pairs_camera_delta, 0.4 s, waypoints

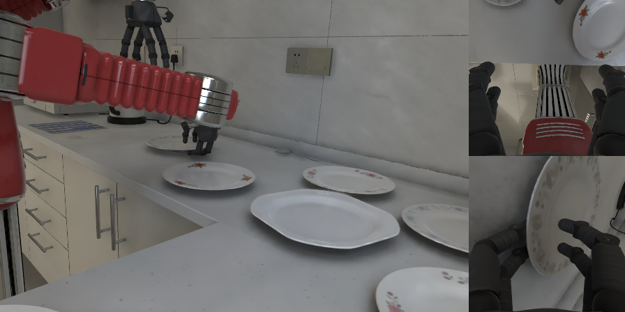R -137 -35 1219, -46 50 74, -36 -86 36, 29, tips 18 -23 147, 18 23 147, -18 23 147, -18 -21 146. L -239 -249 972, -5 97 24, 71 21 -67, 126, tips 18 74 147, 18 -74 147, -18 -74 147, -18 74 147. Camera 1120, 5 -97 -24

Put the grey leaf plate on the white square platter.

R: position x=+0 y=+4 z=+1 rotation rx=+0.1 ry=-0.1 rz=+0.2 grip=-6 thumb thumb_x=+0 thumb_y=+0 thumb_z=+0 index index_x=+0 index_y=-5 index_z=+0 middle middle_x=+0 middle_y=-5 middle_z=+0 ring ring_x=+0 ring_y=-1 ring_z=+0 | L: position x=+0 y=+0 z=+0
